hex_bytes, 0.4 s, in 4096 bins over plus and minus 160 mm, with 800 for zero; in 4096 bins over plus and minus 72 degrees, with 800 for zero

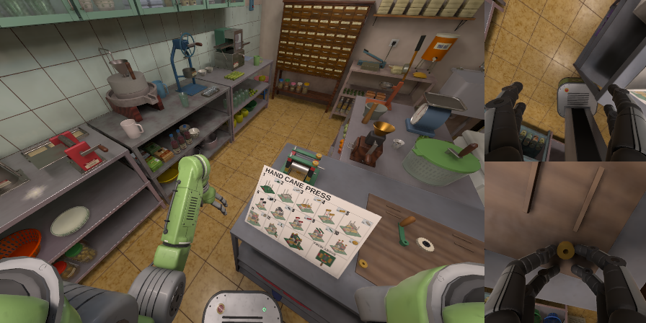R 775 684 -93, 0 100 0, 98 0 -21, 25, tips 19 -19 147, 18 22 147, -18 17 147, -18 -17 147. L -146 619 324, 0 100 0, 100 0 -1, 126, tips 18 74 147, 18 -74 147, -18 -74 147, -18 74 147. Base. Camera 708, 0 72 69, 100 0 0

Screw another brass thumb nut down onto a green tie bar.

800800800800800800CAF8008008008008008008007B680180084A801800800800800800800000800800800800800800800800800800800800800800800
